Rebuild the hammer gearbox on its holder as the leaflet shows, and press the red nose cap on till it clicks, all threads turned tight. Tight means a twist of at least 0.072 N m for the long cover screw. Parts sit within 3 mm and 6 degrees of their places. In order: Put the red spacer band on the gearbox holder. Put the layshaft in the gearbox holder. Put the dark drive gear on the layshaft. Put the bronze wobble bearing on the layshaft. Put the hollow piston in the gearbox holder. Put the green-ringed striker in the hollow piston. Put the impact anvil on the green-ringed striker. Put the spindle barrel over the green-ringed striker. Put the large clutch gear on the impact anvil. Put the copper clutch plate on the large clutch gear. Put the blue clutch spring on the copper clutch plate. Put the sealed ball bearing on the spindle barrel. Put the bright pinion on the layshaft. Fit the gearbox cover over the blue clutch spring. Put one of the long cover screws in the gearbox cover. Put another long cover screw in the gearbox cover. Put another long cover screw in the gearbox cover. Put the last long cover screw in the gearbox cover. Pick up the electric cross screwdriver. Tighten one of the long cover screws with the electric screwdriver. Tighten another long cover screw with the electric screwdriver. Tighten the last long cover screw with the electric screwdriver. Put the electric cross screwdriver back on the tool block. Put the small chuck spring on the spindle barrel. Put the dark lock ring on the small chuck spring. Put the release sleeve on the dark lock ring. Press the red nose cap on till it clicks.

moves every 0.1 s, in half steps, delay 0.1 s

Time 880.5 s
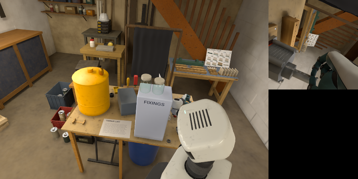C535 R639709506596529502498498600000t518538606i520551608m506545563r490543556l478542551e612678404

R498500497500490500500
R500498496500492500500
R500498496501498502500
R498498497500504500500
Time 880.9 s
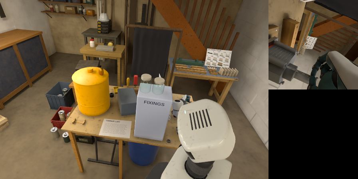C535 R639710506595529508493498600000t518538606i520551608m506545563r490543556l478542551e616677403

R499500498500508500500
R497502499499510498500
hold
hold
